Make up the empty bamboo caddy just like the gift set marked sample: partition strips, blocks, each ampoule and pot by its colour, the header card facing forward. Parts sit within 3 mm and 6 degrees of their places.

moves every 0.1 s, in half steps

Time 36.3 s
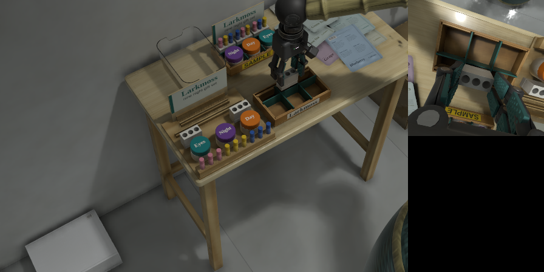C554 R545804528500600500414500448055e661720510

R498510500
R500508500
R500510500
R500510498
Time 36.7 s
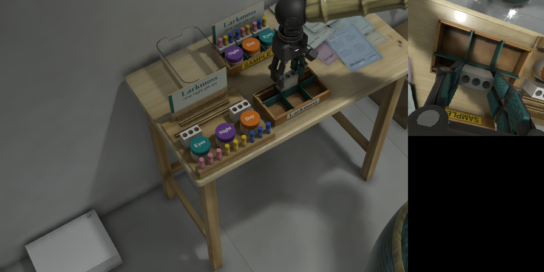C554 R545805528500600500414500448055e661721511

R498512498
R500518500
R500524500e500518504
R500526500
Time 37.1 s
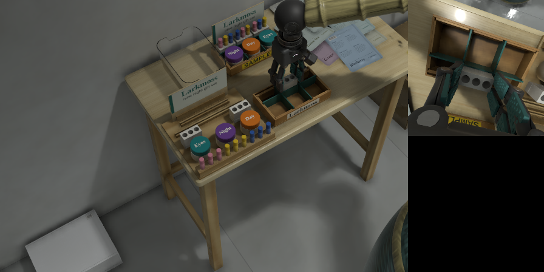C554 R545810528500600500414500448055e661723511

R500522500
R500510498
hold
hold
hold
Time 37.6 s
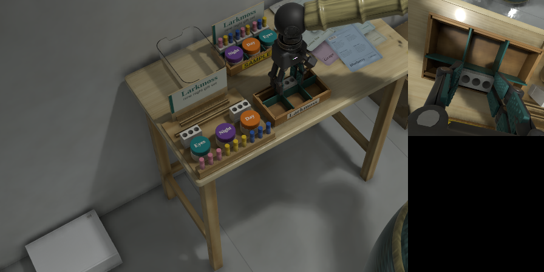C554 R545812528500600500414500448055e660725512

R500500500500500500510
R500500500500500500508
hold
hold
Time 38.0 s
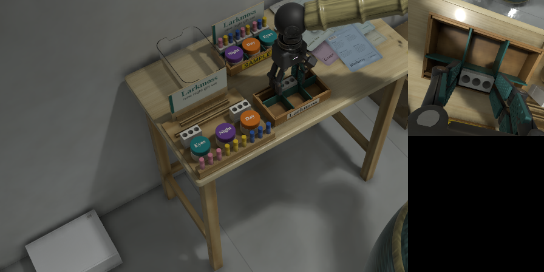C554 R545812528500600500414500448063e660725512

R498492500500502500500
R498480500500504500500
R496472496500512500468
R491474493500526500500
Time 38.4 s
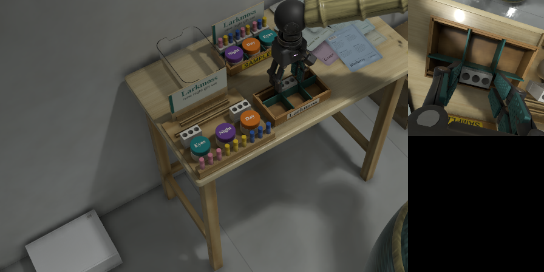C554 R545810528500600500413500451060e660723511

R485480491500536500500e488488497
R481486488500538500500e484490498
R480490486500538500500e480488496
R479490486500538500500e480488496
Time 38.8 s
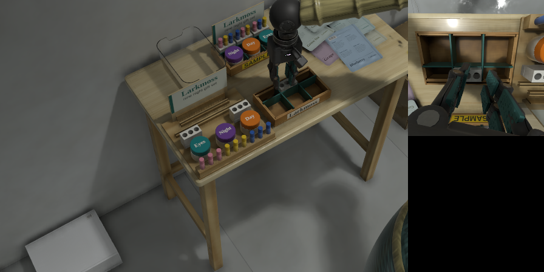C554 R541806526500600500402500478031e657720510

R477492486500538500500
R477494486500538500500
R479494486500538500500
R479494486500538500500e477486494
